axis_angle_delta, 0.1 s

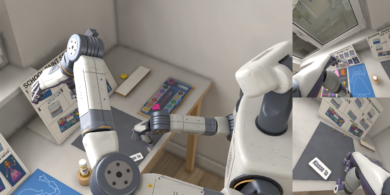R 452 -281 34, -5 5 -100, 74 -67 -7, 26, tips 17 18 107, 16 75 108, 6 44 74, -10 40 66, -22 39 59. L 625 -10 518, 0 0 -100, -100 0 0, 96, tips 15 12 123, 21 -106 124, 4 -106 125, -13 -107 122, -28 -104 102. Base. Camera 204 746 1310, 16 -70 -69, -98 -21 -1

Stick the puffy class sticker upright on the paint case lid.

right position: 0.4 2.8 -0.7; rotation: -0.29 -0.28 -0.91 7.6; gripper: 2.6; thumb: 0.0 0.0 0.0; index: 0.0 0.0 0.0; middle: 0.0 0.0 -0.1; ring: 0.0 0.1 0.0; little: 0.0 0.0 0.0
left position: 0.0 0.0 0.0
base: 0.0 0.0 0.0
